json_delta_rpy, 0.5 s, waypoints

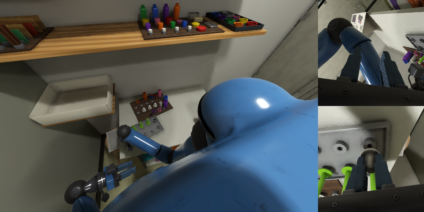R 459 -52 874, 27 -2 -96, 8 100 0, 18. L 242 10 1021, -17 -92 -36, 87 3 -50, 36. Base. Head -38 52. Camera 89 -46 1638, 48 -38 -79, -62 -78 0

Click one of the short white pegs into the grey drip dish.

{"right": {"position": {"x": -0.4, "y": 0.4, "z": -9.2}, "rotation": {"roll": 0.4, "pitch": 0.8, "yaw": 0.0}, "grip": 0.00}, "left": {"rotation": {"roll": 0.1, "pitch": -0.1, "yaw": 0.3}}, "base": {"forward": -0.6, "left": -0.6, "turn_left": 0.0}, "head": {"pan": 0.4, "tilt": 0.0}}
